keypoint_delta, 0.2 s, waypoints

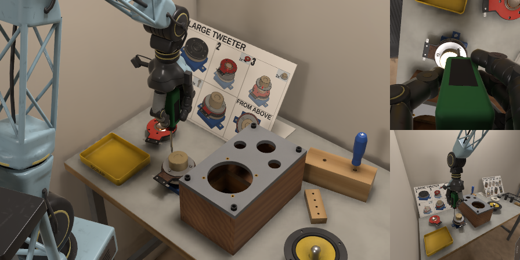R -81 899 1130, -2 100 0, 49 1 87, 36, tips 0 -23 177, 30 30 181, 0 36 179, -30 17 178. Camera 1125, -1 65 76, 100 2 0

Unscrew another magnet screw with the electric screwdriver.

R506507500507501514493500488t500520493i500485496m500479495r500500500
